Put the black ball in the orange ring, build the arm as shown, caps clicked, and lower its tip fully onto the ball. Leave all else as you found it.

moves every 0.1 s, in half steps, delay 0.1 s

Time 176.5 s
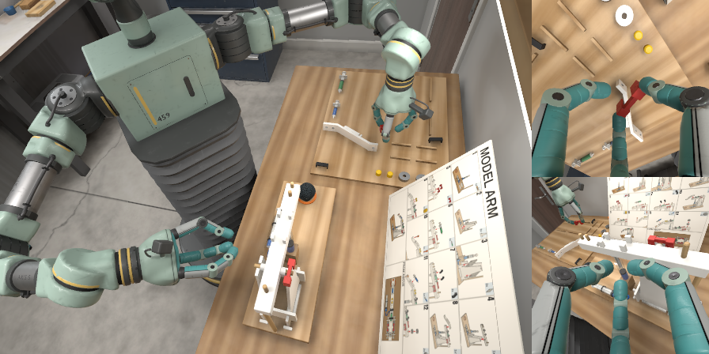C554 R466636309589534532502566425020t500482646i515509647m484509647e349635309 L565666402504600498460500409042t500533646i519490643m473482646e553616473

R415520447471502474500 L447374448491426495500
R436514462478502482500 L448376450490428497500
R464508478487500490500 L448378450490428497500
L444382446490426497500e490422424
L434400435489424496500e485422416
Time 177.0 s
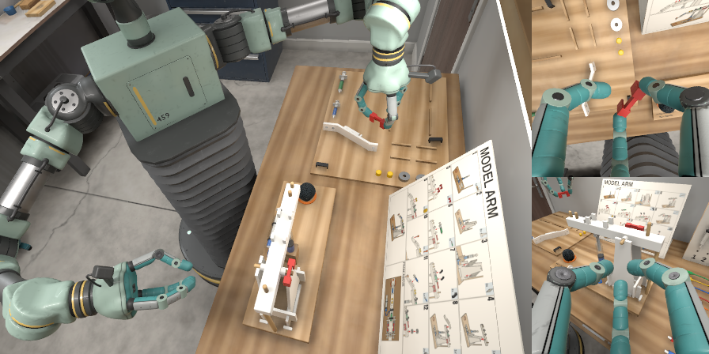C554 R449640297594523525511549413020t500482646i515509647m484509647e334643317 L553637389510599495518493402042t500533646i519490643m472483646e554602456

R499498502500500500500 L424424424488424497500e479428411
L416456415488426497500e479452399
L408480408485428498500e475466390
L403492400485428498500e471482380
L398498397482426499500m507512496e461482374
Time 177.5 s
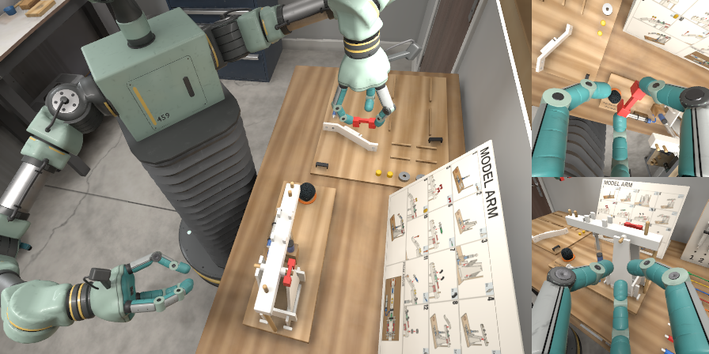C554 R449640296594522525512549413020t500482646i515509647m484509647e334643317 L539625373516599494563485424042t500533646i519490643m472483646e550592440

L398498395481424500500e451484371
L395498395481424500500e442480375
L398498397479426499500e436486378
L401498401479428499500e429486385
L402502402478428501500e420492387
